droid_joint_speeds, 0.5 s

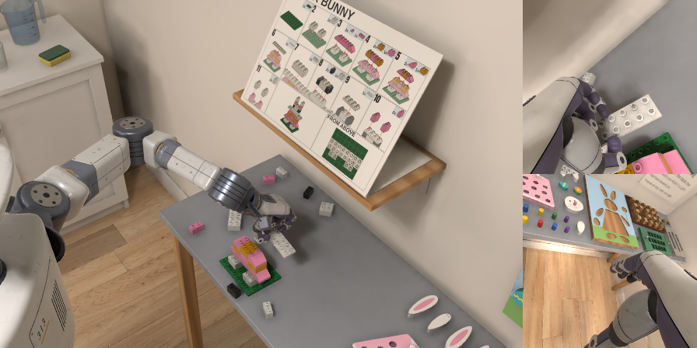R joints 68 62 -42 135 -112 102 -120, 444 -238 1027, 0 0 -100, 100 0 0, 96, tips 15 -12 123, 21 106 124, 4 106 125, -13 107 122, -28 104 102. L joints 61 65 -61 118 44 -90 77, 535 342 900, 0 1 -100, -86 -51 0, 15, tips 17 -25 107, 17 -67 108, 6 -44 66, -10 -40 58, -21 -40 53. Torso joints 623. Base. Camera 449 -612 1944, 4 75 -66, 100 -6 0

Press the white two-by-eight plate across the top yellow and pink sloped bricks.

[0.00, 0.00, 0.00, 0.00, 0.00, 0.00, 0.00, 0.00, 0.000, 0.000, 0.000, 0.000, 0.000, 0.000, 0.000, 0.000, 0.000, 0.000, 0.000, 0.000, 0.000, 0.000, 0.000, -0.10, 0.15, 0.03, 0.37, 0.02, -0.11, 0.23, 0.99, 0.000, 0.000, 0.000, 0.000, 0.000, 0.000, 0.000, -0.002, -0.004, -0.001, -0.002, -0.002, 0.000, -0.001, -0.002, 0.000, 0.000, 0.000, 0.000]
